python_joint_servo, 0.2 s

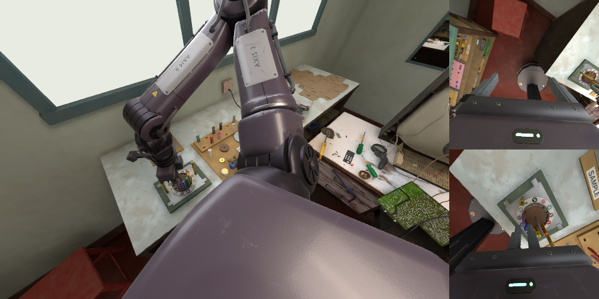R joints -41 135 32 131 -55 12 -53, 369 -226 120, 0 1 -100, 59 -81 -1, 13. L joints 147 25 -133 95 -75 48 146, 495 180 335, 0 0 -100, 0 -100 0, 110. Torso joints 725. Base. Head -63 50. Camera 90 -69 611, 28 -57 -77, -89 -45 0
right.servo_j([-0.724, 2.351, 0.559, 2.290, -0.956, 0.211, -0.930])
right.gripper.move(0.013)
left.servo_j([2.560, 0.444, -2.316, 1.654, -1.312, 0.836, 2.551])
left.gripper.move(0.110)
torso.move(0.725)
base.move(0.000, 0.000, 0.000)
head.move(-1.106, 0.880)

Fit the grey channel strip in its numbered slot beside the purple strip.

right.servo_j([-0.578, 2.284, 0.543, 2.310, -1.042, 0.314, -0.993])
left.servo_j([2.558, 0.445, -2.315, 1.656, -1.310, 0.833, 2.554])
torso.move(0.726)
head.move(-1.105, 0.879)
